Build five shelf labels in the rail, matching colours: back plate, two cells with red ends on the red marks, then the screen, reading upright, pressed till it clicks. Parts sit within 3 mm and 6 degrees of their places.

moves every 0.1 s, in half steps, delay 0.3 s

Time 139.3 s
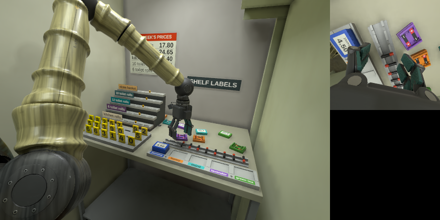C518 R525588422499600499591501542080e430464391

R551500533500540500500
R551502533500540500500e524542543
R549504531500538498500e524542541
R545508532502534498500e526540537
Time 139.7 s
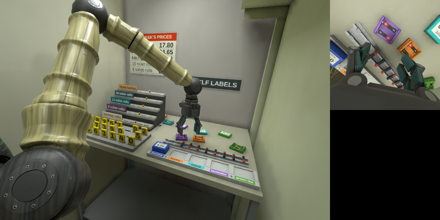C518 R535588429500600499598500518080e436472401

R540516525502528500500e527536532
R531524520502524500500
R520526513500516500500
R511518508500510500500
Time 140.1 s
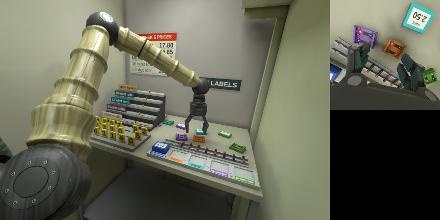C518 R547590436500600499599500488080e442481409

R504508501
R500504500
hold
hold
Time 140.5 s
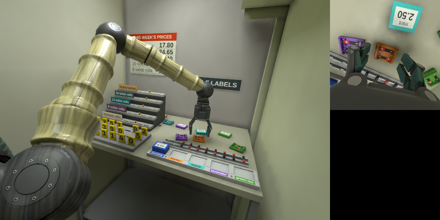C518 R550594438499600499598500479080e445485412

R498498498
hold
hold
hold
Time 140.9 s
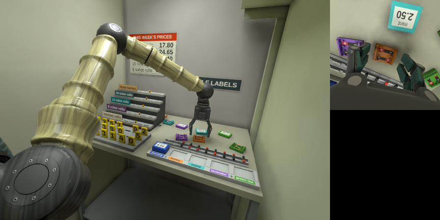C518 R550594439499600499598500479080e445484412

R500514498
R499528496500502498500
R500530498e503514510
R500520500e503512508
R500510500e503506506
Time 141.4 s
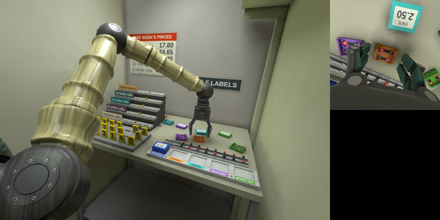C518 R550597438500600499598500479080e446485413

Re502502502
hold
R498498500500500500460
R498498500500500500460
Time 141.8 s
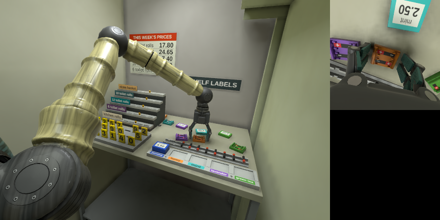C518 R550600438500600499598500479080e446487414

R498498498502500500460
R500500498502500500460
R500498498500500500490
R500486500500500500490
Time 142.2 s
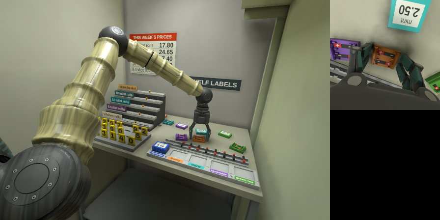C518 R550600438500600499598500479066e446487413

R498470498500500500490e489492494
R490450487e478482487
R480438475500502500500e466470477
R463442453500506500500e455462468
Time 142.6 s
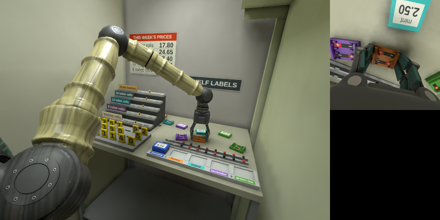C518 R550598438500600500598500479065e445485413

R448456431498510500500e443464466
R440474418498512500500e439468466
R435490414498512502500e439474468
R435498414498510502500e441478468
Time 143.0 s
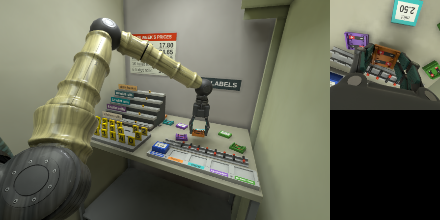C518 R544587431500600500597500476065e436478406

R437502414498510500500e443480468
R440504418498510500500e447484471
R445510425498510500500e456488476
R457520442498508500500e469494484
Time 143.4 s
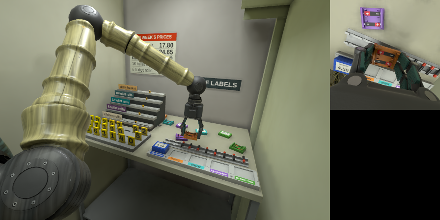C518 R529585410500600500594500467065e423472399

R468528458498506500500e485500494
R480526475e494502501
R490518485500502502500e501502504
R495508493
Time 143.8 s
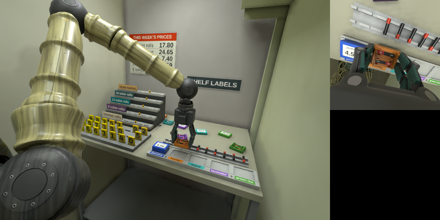C518 R520589398501600500592499461065e416470395

R500504498
R500500500
hold
hold
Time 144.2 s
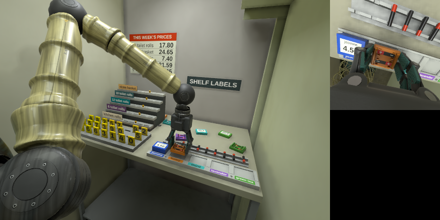C518 R518591396500600500592500461065e416471395

R498508498
R498518498
R500522500
R500520500
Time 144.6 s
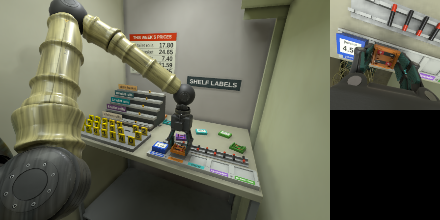C518 R518593395500600500592500461065e416471396

R500518500
R500518500
R500518500e504510512
R500520500e506510511
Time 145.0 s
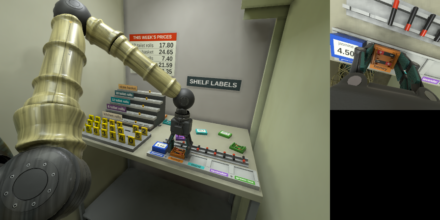C518 R518597396500600500592500461065e419471397

R500520500500500500500
hold
hold
R500510500
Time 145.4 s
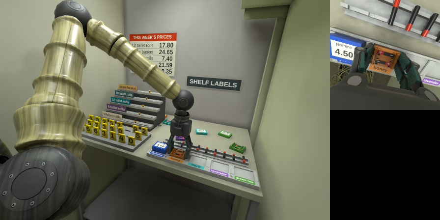C518 R518597396500600499592500461065e419472398

R500504500500500500510
R500502500500500500506
R500498498
hold
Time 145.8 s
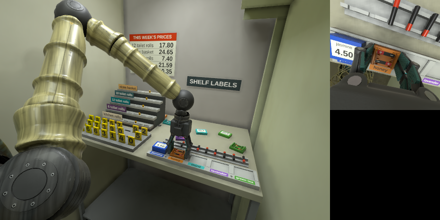C518 R518598396500600499592500461071e419472398

R500496500
R500484500
R501468504502500500500e484492488
R506456525508500497500e481488482
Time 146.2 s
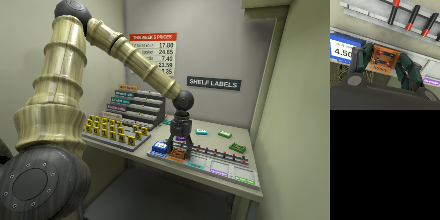C518 R518597395500600499592500461071e419472397

R516454554515500494500e487484480
R524466581521500491500e500484484
R527484591525500490460e513488492
R524504583523500491460
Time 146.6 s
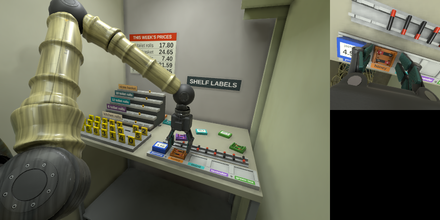C518 R521588403503600507592500461071e416470394

R520516566519500491460
R514518540513500494469
R507516521
R501510508
